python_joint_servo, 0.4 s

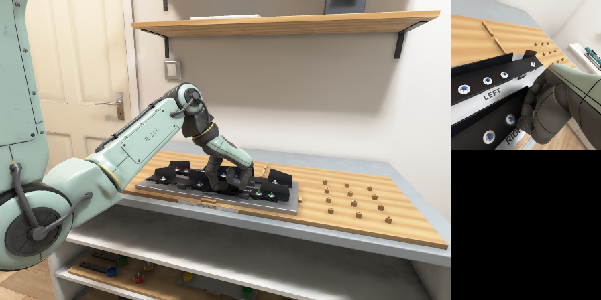R joints -5 -6 124 -24 -91 43, 493 -33 28, 1 5 -100, 72 -69 -3, 0, tips 22 44 124, 26 65 126, 8 52 77, -13 50 69. Torso joints 678. Base. Camera -8 -375 312, 78 56 -27, 59 -81 3
arm.servo_j([-0.080, -0.113, 2.166, -0.417, -1.585, 0.750])
arm.gripper.move(0.000)
arm.move_thumb(0.022, 0.044, 0.124)
arm.move_index(0.026, 0.065, 0.126)
arm.move_middle(0.008, 0.052, 0.077)
arm.move_ring(-0.013, 0.050, 0.069)
torso.move(0.678)
base.move(0.000, 0.000, 0.000)

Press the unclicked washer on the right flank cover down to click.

arm.servo_j([-0.078, -0.107, 2.201, -0.418, -1.634, 0.725])
arm.move_thumb(0.022, 0.042, 0.125)
arm.move_index(0.026, 0.067, 0.127)
arm.move_middle(0.008, 0.051, 0.079)
arm.move_ring(-0.013, 0.050, 0.071)
